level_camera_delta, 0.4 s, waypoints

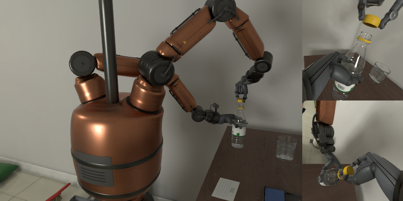R 410 376 1194, 0 100 -1, -35 0 94, 16, tips 13 19 105, 12 58 106, 5 37 56, -8 35 50. L 420 504 1181, 70 34 -63, -67 1 -74, 44, tips 13 -14 104, 17 -72 106, 4 -70 105, -11 -74 102. Camera 617, -1 30 95, 100 3 0

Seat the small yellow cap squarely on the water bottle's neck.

R502508499501500499485t500506499i501493499m500500501r500500500 L500500500500500500485t500479496i500504500m500512497r501505500
